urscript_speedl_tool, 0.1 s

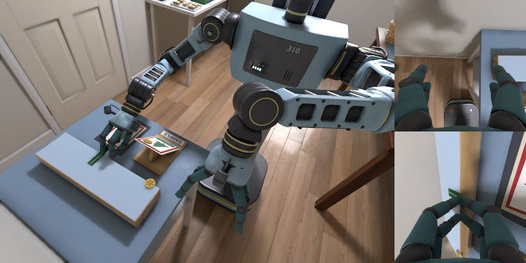R -236 544 378, -40 57 -71, 27 82 50, 0, tips 19 -6 131, 19 7 130, -19 6 130, -19 -6 130. L 66 403 161, -22 89 -40, -87 0 49, 112, tips 19 66 131, 19 -66 131, -19 -66 131, -19 67 131. Base. Camera 605, 7 75 66, 100 -9 0

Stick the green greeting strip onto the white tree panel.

speedl(in_tool([0.001, -0.103, -0.028, 0.00, 0.00, 0.00]), a=5) # right
rq_move(255) # right
set_thumb([0.000, 0.011, 0.003]) # right
set_index([0.000, 0.000, 0.000]) # right
set_middle([0.000, 0.000, 0.000]) # right
set_ring([0.000, 0.000, 0.000]) # right
speedl(in_tool([0.000, 0.000, 0.000, 0.00, 0.00, 0.00]), a=5) # left
rq_move(0) # left
set_thumb([0.000, 0.000, 0.000]) # left
set_index([0.000, 0.000, 0.000]) # left
set_middle([0.000, 0.000, 0.000]) # left
set_ring([0.000, 0.000, 0.000]) # left
set_base([0.000, 0.000, 0.00])
